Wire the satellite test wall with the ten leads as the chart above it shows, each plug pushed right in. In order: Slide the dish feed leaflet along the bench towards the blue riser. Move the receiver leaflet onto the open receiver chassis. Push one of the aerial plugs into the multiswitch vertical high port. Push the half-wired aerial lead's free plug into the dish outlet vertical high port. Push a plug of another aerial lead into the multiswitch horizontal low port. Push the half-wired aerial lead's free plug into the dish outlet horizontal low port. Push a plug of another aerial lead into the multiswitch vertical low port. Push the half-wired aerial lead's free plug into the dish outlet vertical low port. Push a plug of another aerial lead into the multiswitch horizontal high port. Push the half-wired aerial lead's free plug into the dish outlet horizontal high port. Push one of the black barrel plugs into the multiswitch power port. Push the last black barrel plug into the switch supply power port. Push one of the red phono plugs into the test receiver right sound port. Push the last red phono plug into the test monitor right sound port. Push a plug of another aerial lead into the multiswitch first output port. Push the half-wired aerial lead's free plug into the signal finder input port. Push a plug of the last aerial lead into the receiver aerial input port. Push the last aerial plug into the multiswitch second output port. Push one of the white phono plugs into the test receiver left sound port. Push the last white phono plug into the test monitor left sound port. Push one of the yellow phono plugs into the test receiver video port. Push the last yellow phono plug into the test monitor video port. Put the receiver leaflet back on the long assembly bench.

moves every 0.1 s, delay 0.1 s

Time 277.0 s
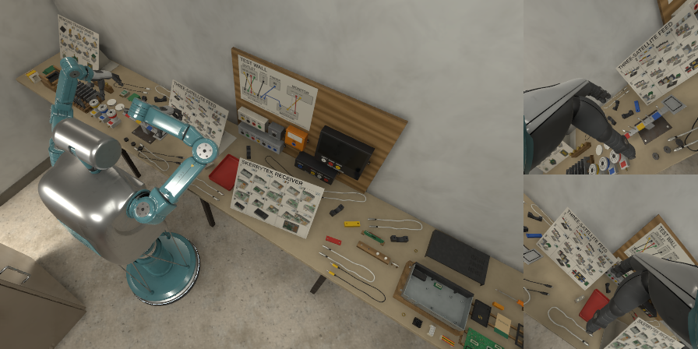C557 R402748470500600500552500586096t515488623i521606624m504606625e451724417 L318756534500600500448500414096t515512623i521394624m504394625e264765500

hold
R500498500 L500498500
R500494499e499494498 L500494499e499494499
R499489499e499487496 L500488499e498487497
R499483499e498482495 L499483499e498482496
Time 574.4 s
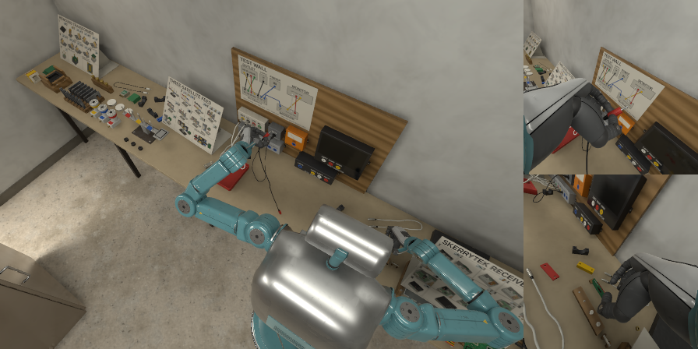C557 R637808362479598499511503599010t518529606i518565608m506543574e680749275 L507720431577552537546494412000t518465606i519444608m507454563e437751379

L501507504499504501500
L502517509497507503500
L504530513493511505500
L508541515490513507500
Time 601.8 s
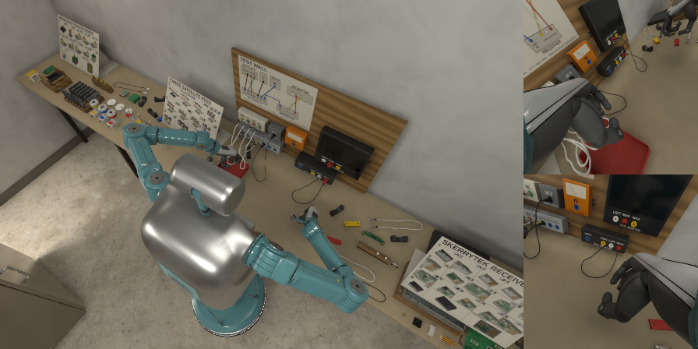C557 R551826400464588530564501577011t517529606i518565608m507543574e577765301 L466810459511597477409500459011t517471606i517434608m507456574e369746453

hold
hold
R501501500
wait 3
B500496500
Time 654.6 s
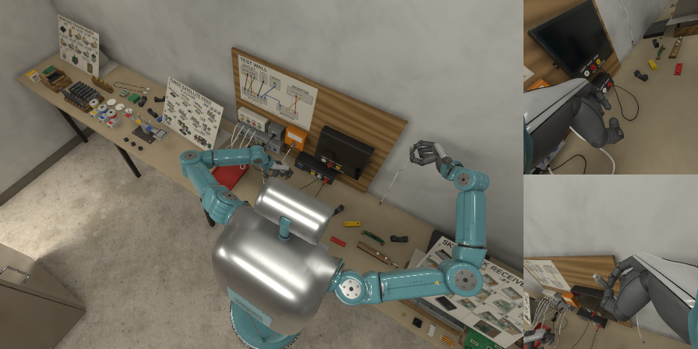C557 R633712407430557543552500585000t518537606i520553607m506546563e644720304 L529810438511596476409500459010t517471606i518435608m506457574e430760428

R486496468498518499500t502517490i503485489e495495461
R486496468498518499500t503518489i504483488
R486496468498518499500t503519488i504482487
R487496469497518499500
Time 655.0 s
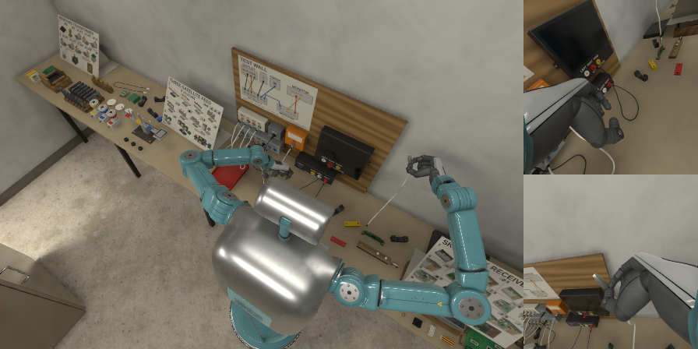C557 R627710394445559558573501568000t517538606i519553608m506546563e643719287 L528810438511596476409500459010t517471606i518435608m506457574e430760428

R486496469497518500500
R486496469498518500500
R486496469498517500500
R488496472497515500500
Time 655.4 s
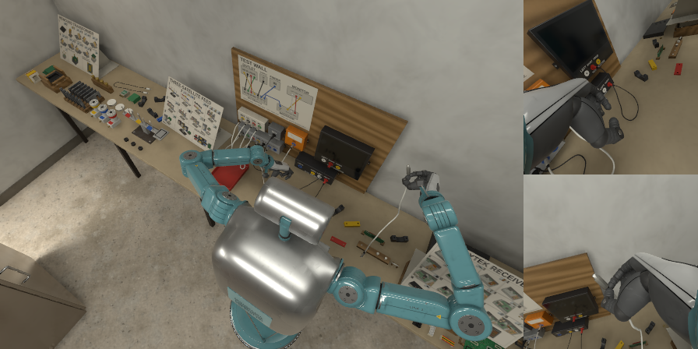C557 R622709381463561570589502546000t517538606i519553608m506546563e640719279 L529810438511596476409500459010t517471606i518435608m506457574e430760428

R491497480497512500500
R493499487498508500500
R496500494
Rt502516490i503485489
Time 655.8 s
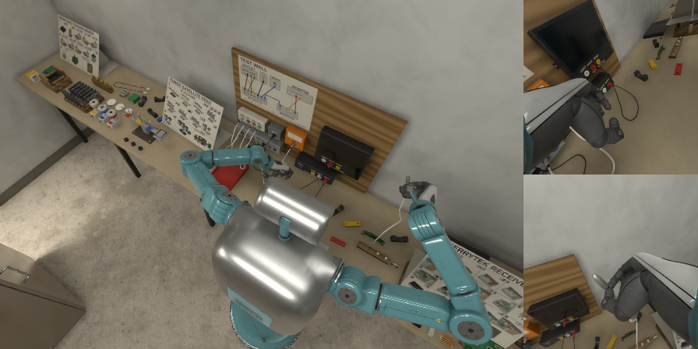C557 R619708373475563573595502531000t517538606i519553608m506546563e639717277 L528810438511596476409500459010t517471606i518435608m506457574e430760428

R500500500t502512493i503488492m500500499
R500500500499500500500t502509495i502491494
hold
hold
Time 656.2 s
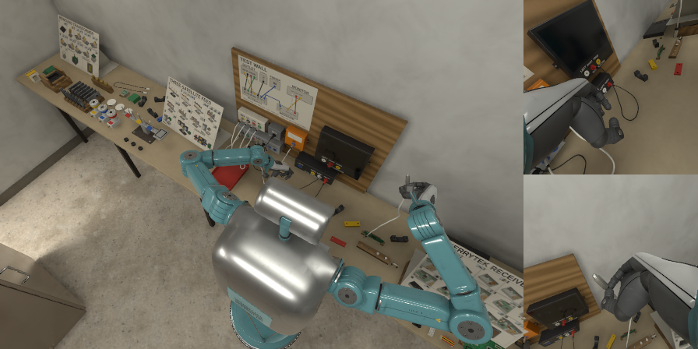C557 R619708373475564573595503531000t518537606i519553608m506546562e639717277 L529810438511596476409500459010t517471606i518435608m506457574e430760428

hold
B500501500
B500505500
B500512500
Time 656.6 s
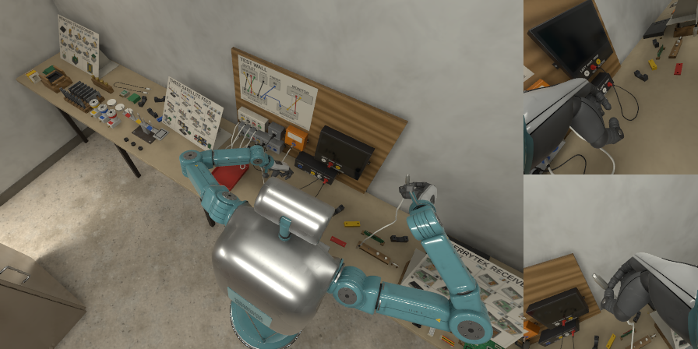C557 R619708373474564573595503531000t518537606i519553608m506546562e638717277 L528810438511596476409500459010t517471606i518435608m506457574e429760428

B500520500
B500527500
B500534500
B500541500
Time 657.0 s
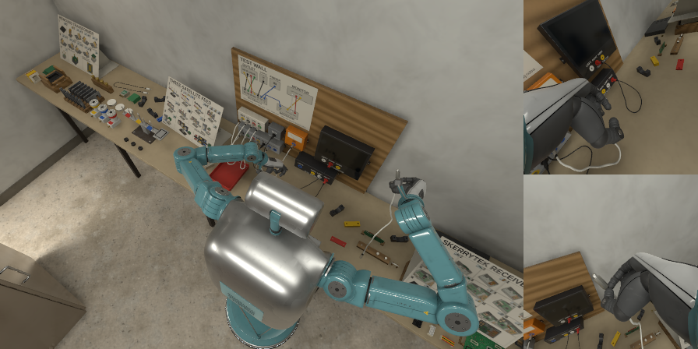C557 R611708378474564573595503531000t518537606i519553608m506546562e632717282 L520810444511596476409500459010t517471606i518435608m506457574e423760432

B501546500
B501551500
B500556500
B500560500
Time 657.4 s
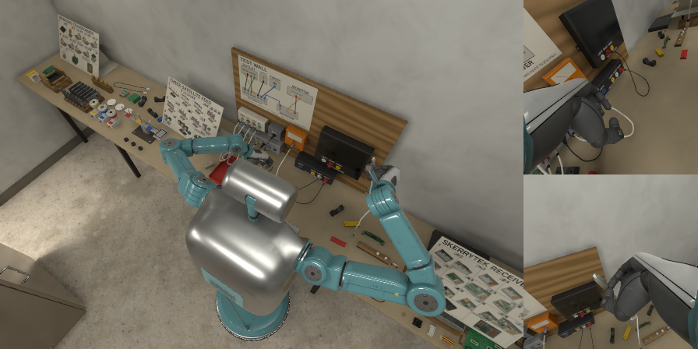C557 R593708390474564573595503531000t518537606i519553608m506546562e615717293 L502810456511596476409500459010t517471606i518435608m506457574e406760444

B501564500
B501566500
B500568500
B500569500
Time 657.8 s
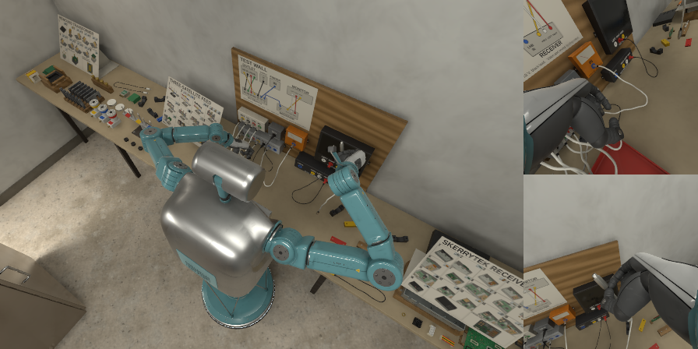C557 R565708409474564573595503531000t518537606i519553608m506546562e585717313 L475810474511596476409500459010t517471606i518435608m506457574e376760464

B500569500
B501569500
B501568500
B500565500
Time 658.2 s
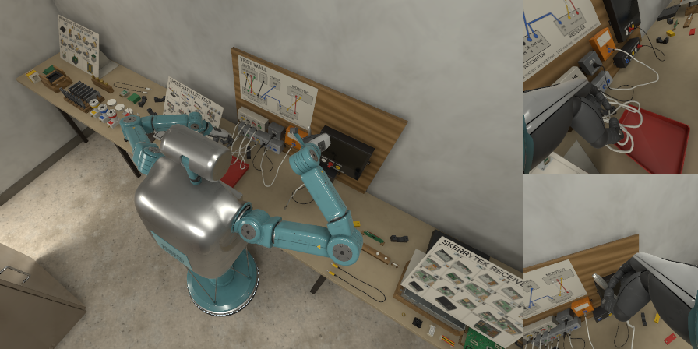C557 R539708426474564573595503531000t518537606i519553608m506546562e559717330 L449810492511596476409500459010t517471606i518435608m506457574e350760481

B500562500
B501558500
R501500500 B501554500
B500549500
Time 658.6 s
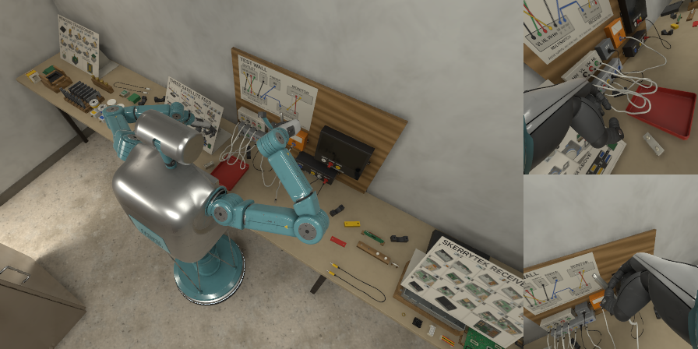C557 R517708441475564573595503531000t518537606i519553608m506546562e537717345 L426810506511596476409500459010t517471606i518435608m506457574e328760496

B500544500
B500537500
B500531500
B500524500
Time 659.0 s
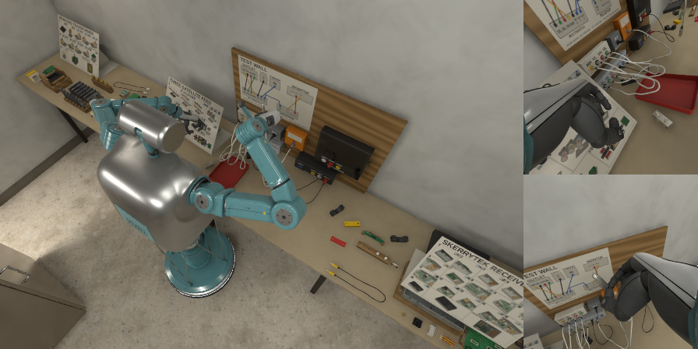C557 R503708449475564573595503531000t518537606i519553608m506546562e525717353 L413810515511596476409500459010t517471606i518435608m506457574e316760504

B500517500
B500509500
hold
hold
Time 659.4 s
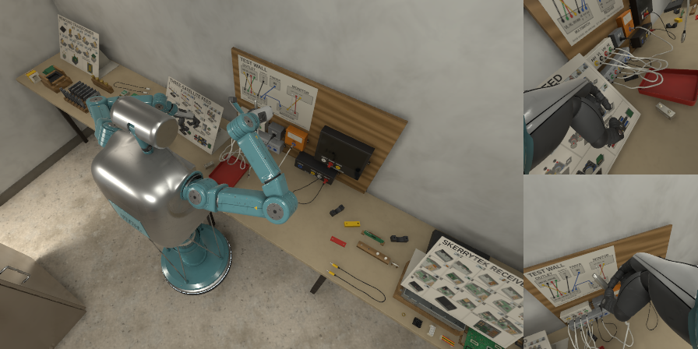C557 R498708453475564573595503531000t518537606i519553608m506546562e519717357 L408810519511596476409500459010t517471606i518435608m506457574e309760508

hold
hold
hold
hold
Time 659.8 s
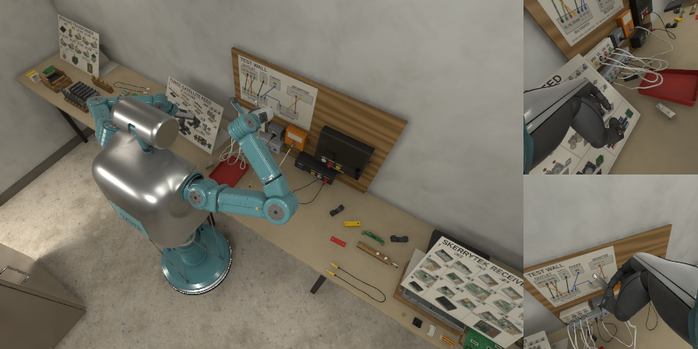C557 R499708453474564573595503531000t518537606i519553608m506546562e519717357 L408810518511596476409500459010t517471606i518435608m506457574e309760508

hold
hold
R506505502499502500500
R513512504499504500500
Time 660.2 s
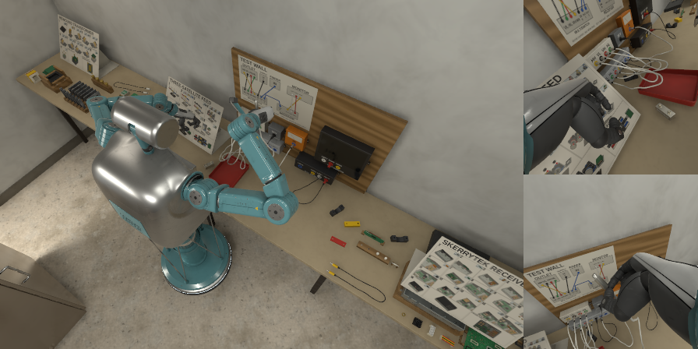C557 R499708453475564573595503531000t518537606i519553608m506546562e519717357 L408810518511596476409500459010t517471606i518435608m506457574e309760508

R524522507498508501500
R532530510497511501500
R536537510496513501500
R536540508495513502500t501512494i502489493m500499501
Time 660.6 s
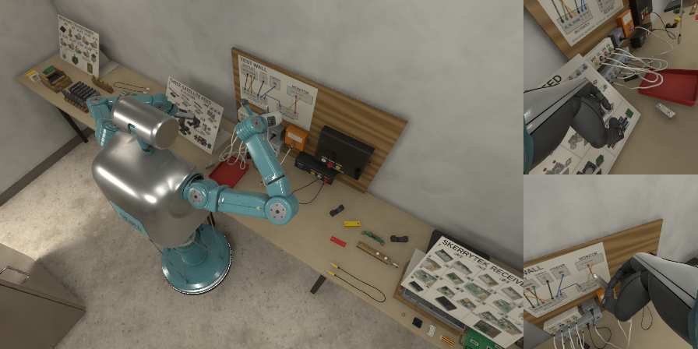C557 R510719456483566573598505518000t518537606i519553608m506546562e520720358 L408810518511596476409500459010t517471606i518435608m506457574e309760508

R532543501493511504500t502514492i503487492
R527546494492509505500t502515491i503486490
R523549487491507506500
R520551483491505507500t502513493i503488492m500501500
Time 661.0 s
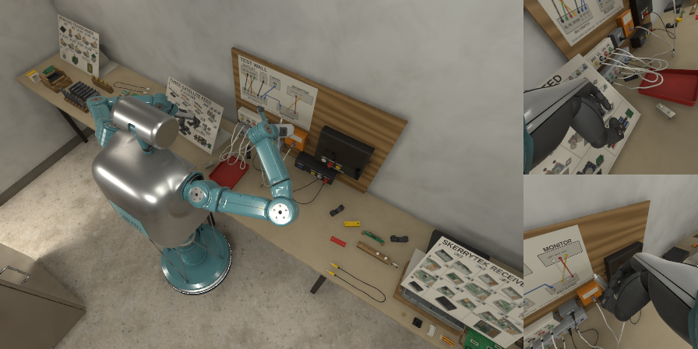C557 R524738456489573567599512502000t518538606i519553608m506545563e521726357 L408810518511596476409500459010t517471606i518435608m506457574e309760508

R520550481492504507500t501510495i502490494
R520550479493504506500
R520549477494504505500t501512493i502489493
R519549477494505504500t501510495i502490494
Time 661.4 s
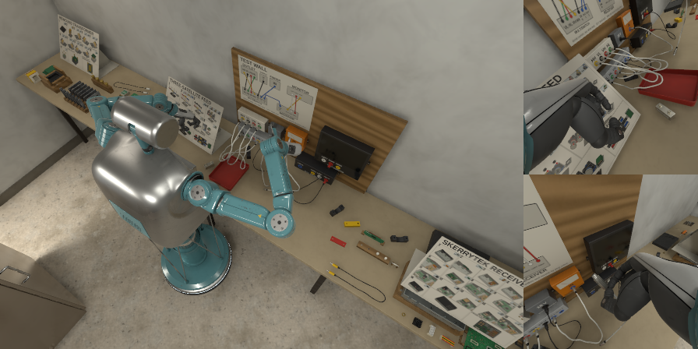C557 R534763446485580559597523493000t518538607i520553608m506546562e518737348 L408810518511596476409500459010t517471606i518435608m506457574e309760508

R517550479495508501500
R513551483495512499500t501512493i502488492
R509554488495516496500t502514492i503487491
R506556494495519494500t502516490i503485489
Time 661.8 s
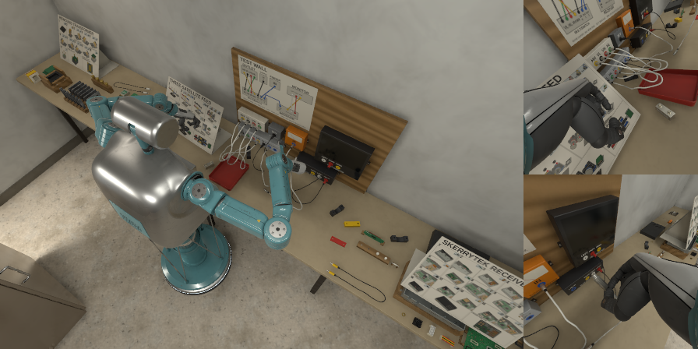C557 R540786438496584554595521475000t517538607i519553609m506546563e517740345 L408810518511596476409500459010t517471606i518435608m506457574e309760508

R503556499495519495500t503518489i504483488e516497532
R502556504496515497500t503519487i504482486e517498540
R500556513496506500500t503520486i504481485e515504541
R497555521497498504500e511512540
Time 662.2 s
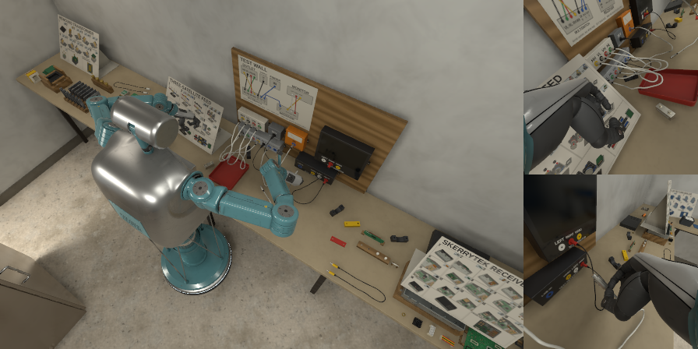C557 R541808439510587549589514456000t517538607i519553609m506546563e522740356 L408810518511596476409500459010t517471606i518435608m506457574e309760508

R495554528498493508500e508515537
R496552531498491509500e505518537
R500547532498495508500
R505539533499502506500
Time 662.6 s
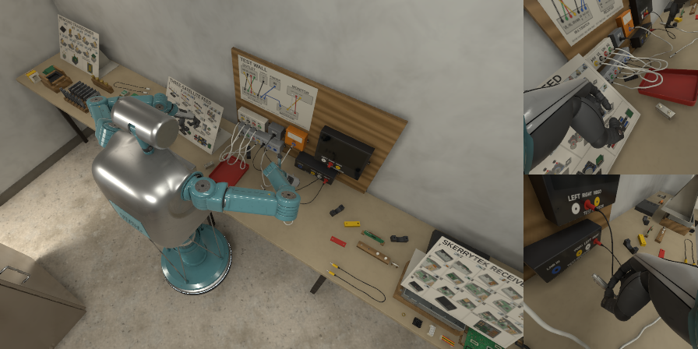C557 R539831450496589546590522464000t517538607i519553609m506546563e526746373 L408810518511596476409500459010t517471606i518435608m506457574e309760508

R511529533500509503500
R515520530500513501500
R513512522500512500500
R509507514501509500500
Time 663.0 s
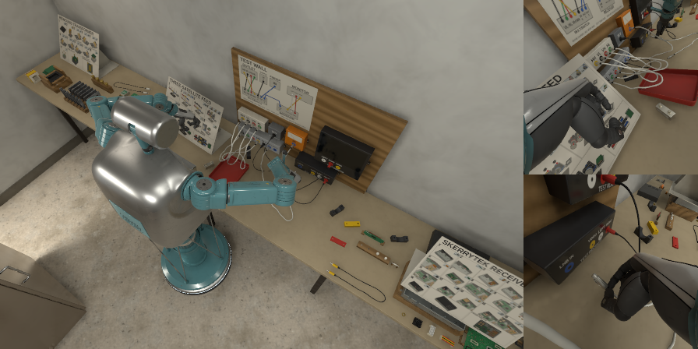C557 R545843465499589545583526450000t517538607i519553609m506546563e524755395 L408810518511596476409500459010t517471606i518435608m506457574e309760508

R505503507t503519488i504482487
Rt502515491i503486490m500500499
Rt501511494i502489493
Rt501510494
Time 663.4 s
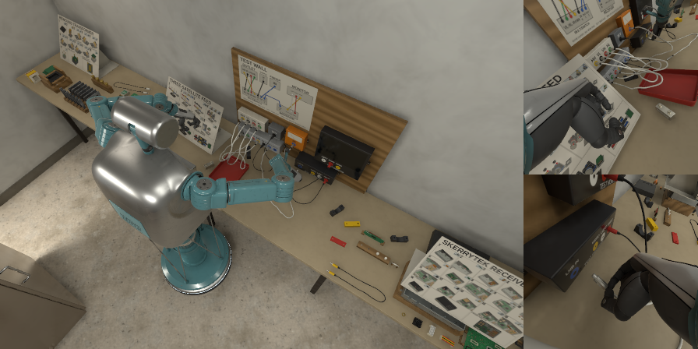C557 R546844466501589546581526447000t517538607i519553609m506546562e523756397 L408810518511596476409500459010t517471606i518435608m506457574e309760508

hold
Rm500500501
hold
R501500500
hold
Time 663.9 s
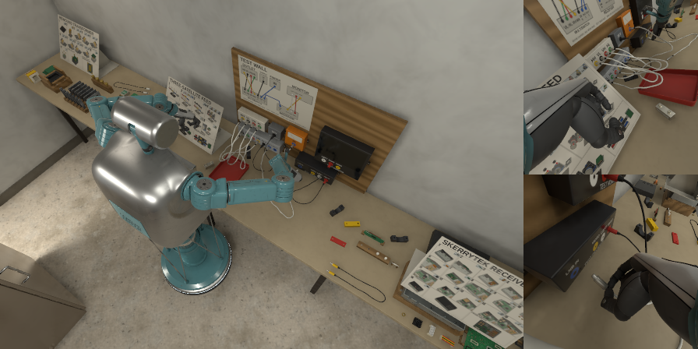C557 R546844466501589546581526447000t518538607i520553609m506546562e523756397 L408810518511596476409500459010t517471606i518435608m506457574e309760508

hold
hold
R503503504495496502500
R507505509491492504500
R508506513490491506500
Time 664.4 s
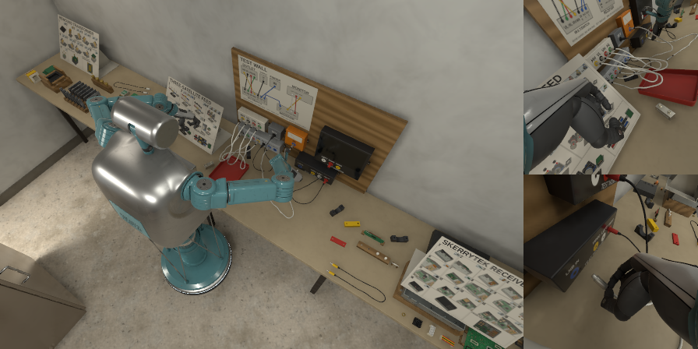C557 R547845467498591542582525449000t518538607i520553609m506546563e522757400 L408810518511596476409500459010t517471606i518435608m506457574e309760508

R507505512491491505500
R504503507494494503500
hold
hold
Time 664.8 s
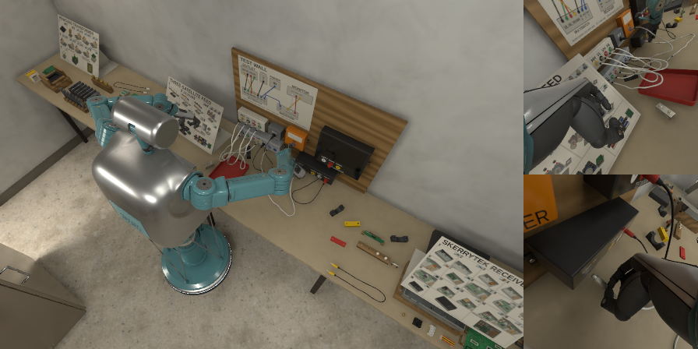C557 R549847471488594531586525455000t518538607i520553609m506546563e520758406 L408810518511596476409500459010t517471606i518435608m506457574e309760508

hold
R502499501
R503499503
R503499504e498498505
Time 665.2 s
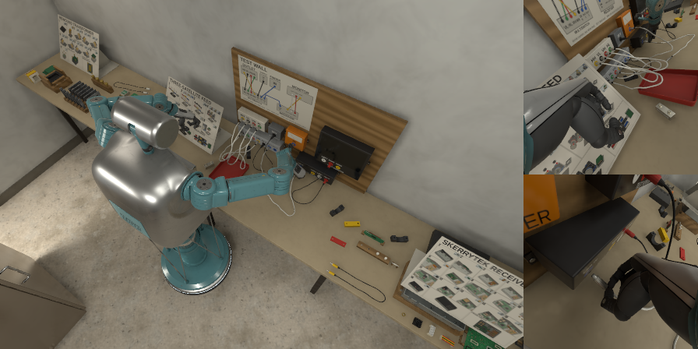C557 R550847471488594531586525455000t518538607i520553609m506546563e520758406 L408810518511596476409500459010t517471606i518435608m506457574e309760508

R503500503e499498505
R503500504
R502500505
R502493505501500500500
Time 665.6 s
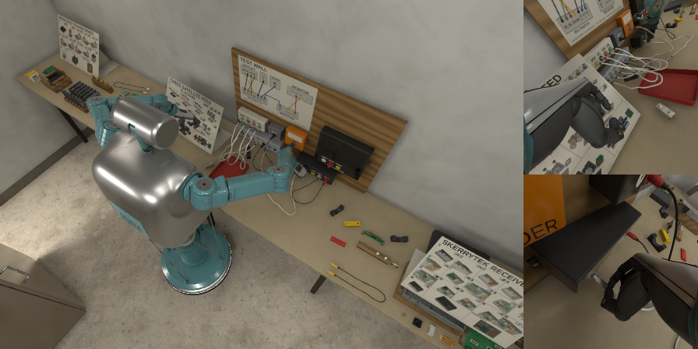C557 R551847472488594531586525455000t517537607i520553609m506546563e519758408 L408810518511596476409500459010t517471606i518435608m506457574e309760508

R501488504t502512493i502488492
R501490504t502514491i502486490
Rt503516490i503484489
R501497504t504518489i504483487
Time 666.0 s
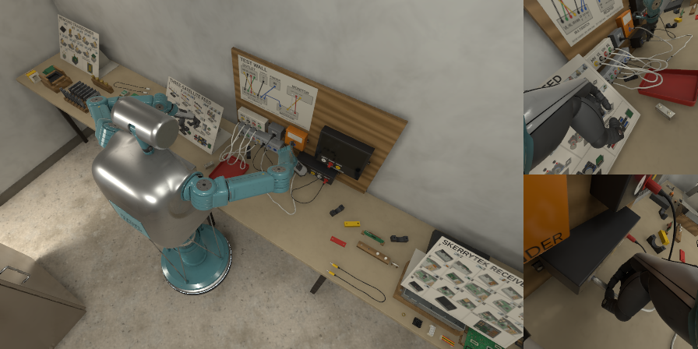C557 R551844473488594531586526455000t516538607i519553609m506546563e520756408 L408810518511596476409500459010t517471606i518435608m506457574e309760508

Rt504520487i504481485
Rt504521486i505480484
hold
R501496505502501499500
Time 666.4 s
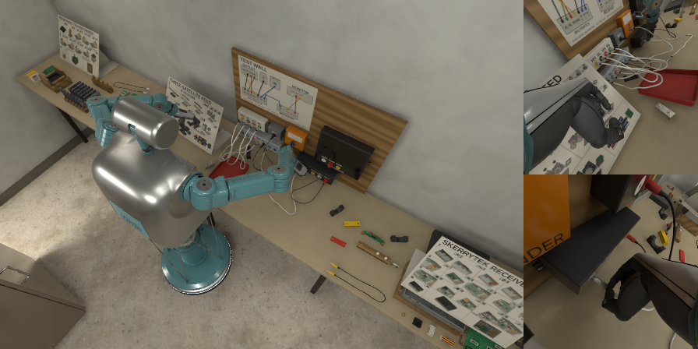C557 R551844473488594531586526455000t516538607i519553609m506546563e520756408 L408810518511596476409500459010t517471606i518435608m506457574e309760508

R501495506
R501495508
R502495509
R503495510
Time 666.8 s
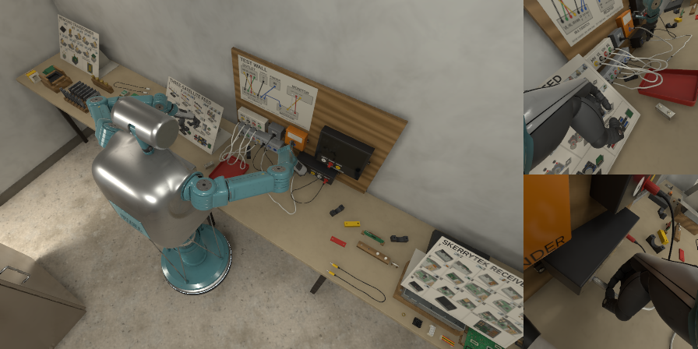C557 R551844474489594531585526454000t516539607i519554610m506546563e520756409 L408810518511596476409500459010t517471606i518435608m506457574e309760508

R504495511
R503494511
R502494508
hold
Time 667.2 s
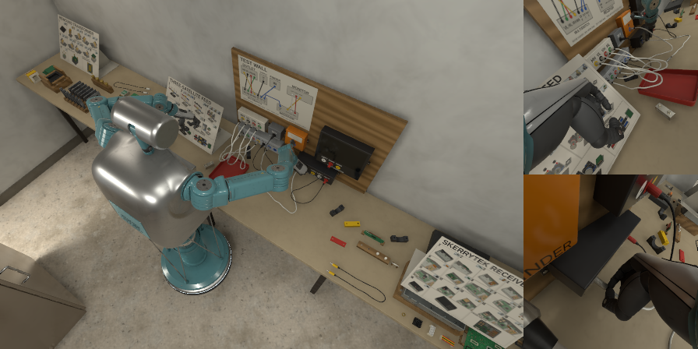C557 R551844475489594531585526454000t516539607i519554610m506546563e519757410 L408810518511596476409500459010t517471606i518435608m506457574e309760508

R502496507
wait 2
R503496508
hold
R503496509
R504497509
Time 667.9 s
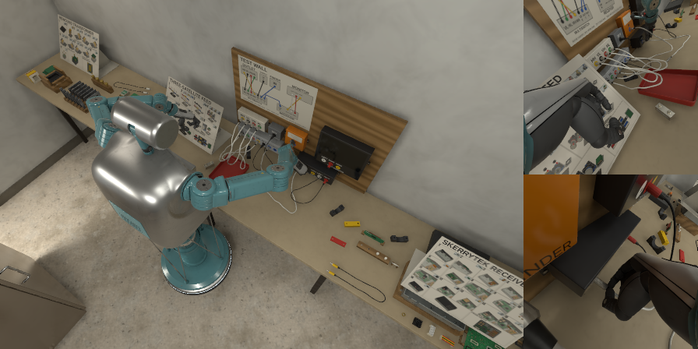C557 R551844475489594531585526454000t516539607i519554610m506546563e519757410 L408810518511596476409500459010t517471606i518435608m506457574e309760508

hold
R503497508
R502497506
R501497503
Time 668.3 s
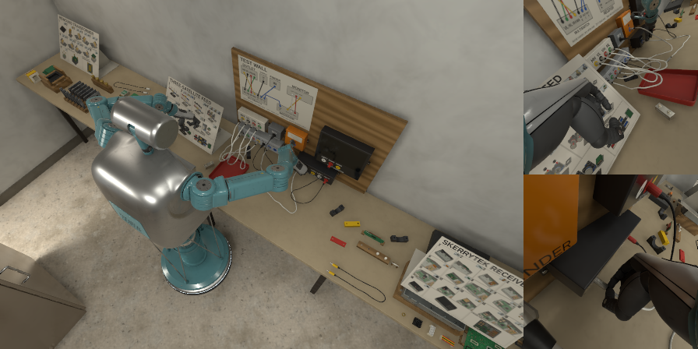C557 R551844475489594532585526454000t516539607i519554610m506546563e519757410 L408810518511596476409500459010t517471606i518435608m506457574e309760508

R500497501t504514491i504486489m500499503
R500498500t502501497i500500495
R500497500501500500500t502492500i499510498m500499510
R500496499t501489501i499511498m500499506
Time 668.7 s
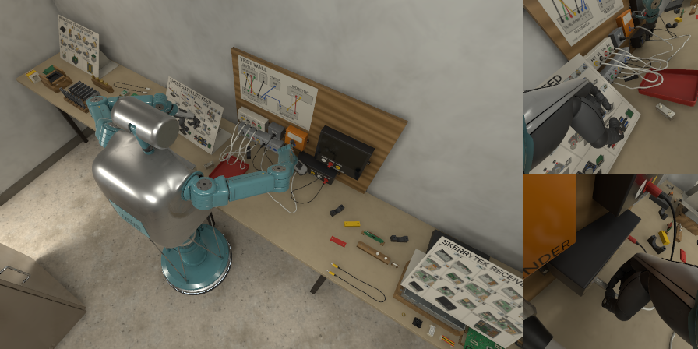C557 R551843475489594533585526455000t517537606i519556607m506544567e520756408 L408810518511596476409500459010t517471606i518435608m506457574e309760508

R499493495t501489502i499511500
R497490491t500495500i500504500m500500502
R493485483500498500500t500499499i500501500m500500504e509485479
R488482474500495500500m500500503e511481468
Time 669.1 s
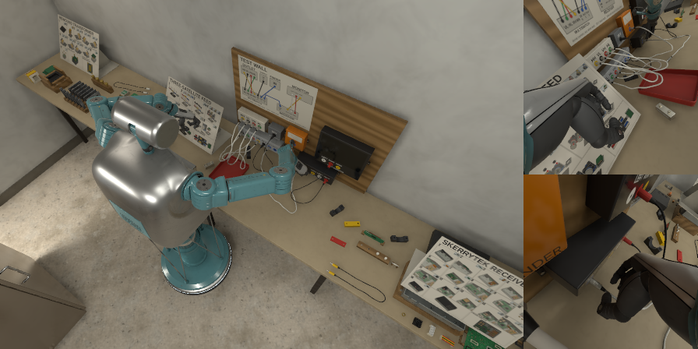C557 R550840472489594533585526455012t518528607i518566607m506544572e521754405 L408810518511596476409500459010t517471606i518435608m506457574e309760508

R481480465500492500500e512481457
R475480460500490500500
R471484458500486499500
R469489460501481497500
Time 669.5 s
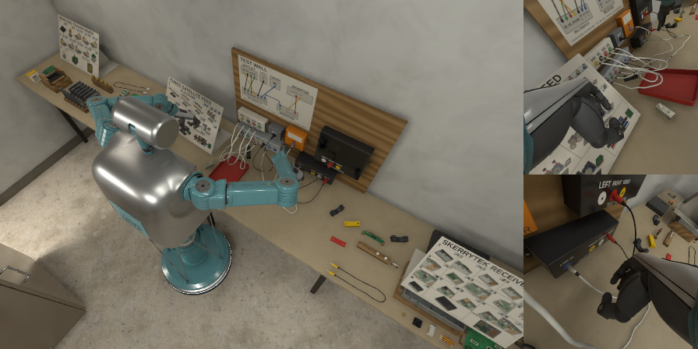C557 R542831456486594532591525467011t518528606i518566607m506544574e526747388 L408810518511596476409500459010t517471606i518435608m506457574e309760508

R467498465503475495500
R466505472505470494500
R468510480506468494500
R472511487508467494500
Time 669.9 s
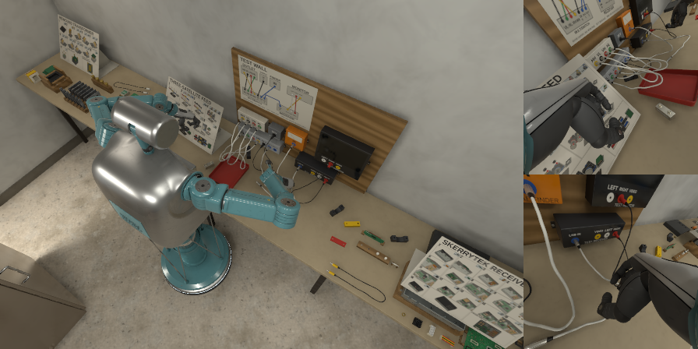C557 R527831442482593530598518505011t518528606i518566607m506544574e525746366 L408810518511596476409500459010t517471606i518435608m506457574e309760508

R477513494509466495500
R482515501510466496500
R488518508510467498500
R492520512509470499500
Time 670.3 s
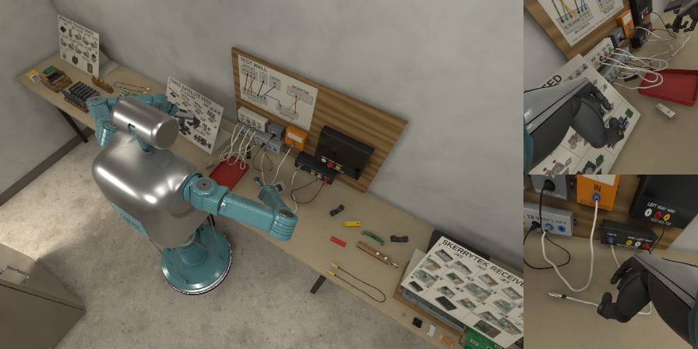C557 R517838442471591531581505559011t518528606i518566607m506544574e521749356 L408810518511596476409500459010t517471606i518435608m506457574e309760508

R496524512507478500500
R498528509504486500500
R500529504502493500500
R500527501
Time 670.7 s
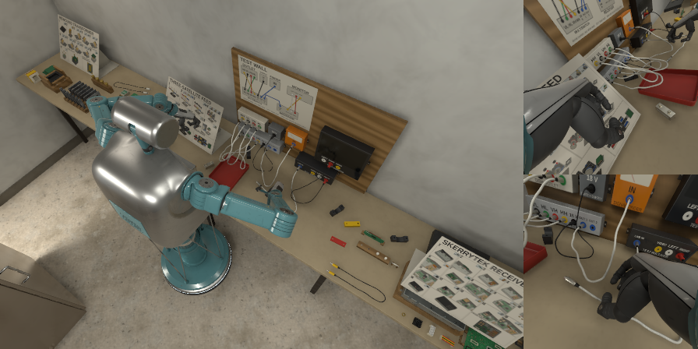C557 R515848445464589530565501576011t518528606i518566607m506544574e522754360 L408810518511596476409500459010t517471606i518435608m506457574e309760508

R500521500
R500514500
R498508497
R495504494
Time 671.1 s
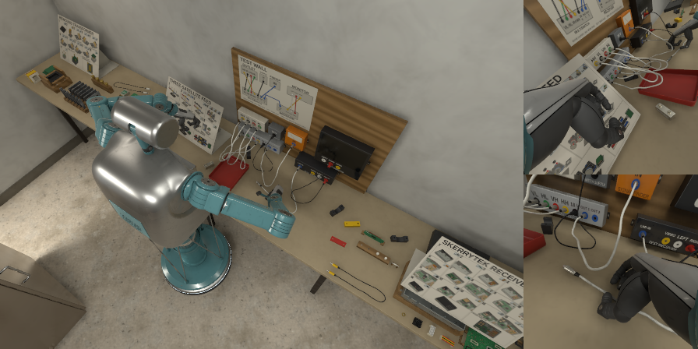C557 R515856445464588530564500577011t518528606i518566607m506544574e521762362 L408810518511596476409500459010t517471606i518435608m506457574e309760508

R492501489
R489500486
R487499484
R487499483
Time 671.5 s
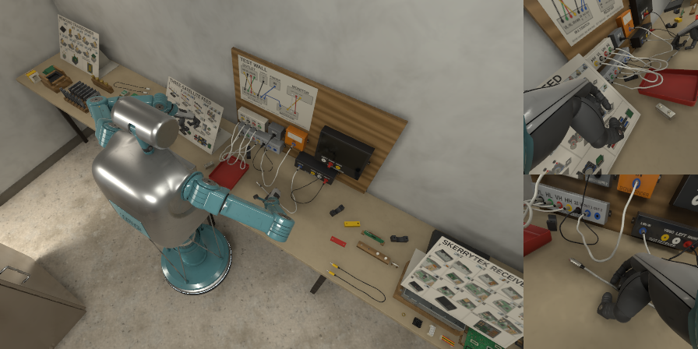C557 R511856440464588530564500577011t518528606i518566607m506544574e520762359 L408810518511596476409500459010t517471606i518435608m506457574e309760508

R488497485
R490493488
R491487495
R490482501
